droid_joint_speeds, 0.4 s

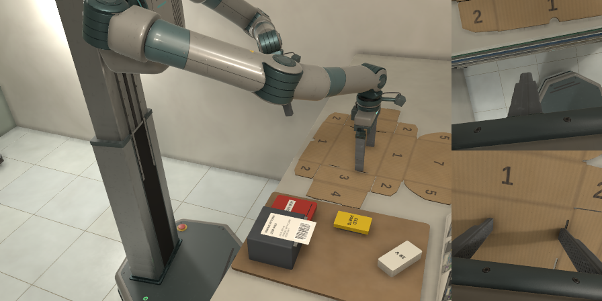R joints 70 1 -96 53 -103 73 -113, 691 31 15, 1 0 -100, -20 -98 0, 128. L joints 30 46 -61 134 36 -94 60, 425 207 49, 24 -5 -97, -20 -98 0, 0. Torso joints 861. Base. Camera 678 -1174 843, -29 78 -55, 96 28 -10

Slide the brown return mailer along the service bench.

[0.00, 0.07, -0.03, 0.26, -0.05, 0.01, 0.20, 0.00, -0.18, 0.06, -0.06, -0.01, -0.35, 0.24, 0.00, 1.00, 0.000, 0.000, 0.000, 0.000]
